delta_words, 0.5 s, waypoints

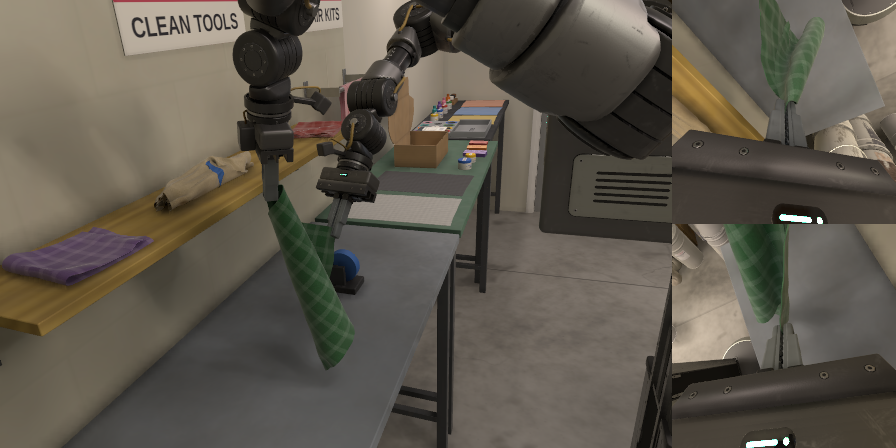R -33 375 872, -35 76 -54, -84 1 55, 2. L -122 244 741, -13 98 16, 29 19 -94, 2. Base. Camera 637, -3 38 92, 100 8 0

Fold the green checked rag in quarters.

R right 32 up 36 away 34 tipaway 16 cw 6 tipright 8 close 2 L left 11 down 33 away 8 tipaway 2 ccw 15 tipright 7 close 2 B500500500
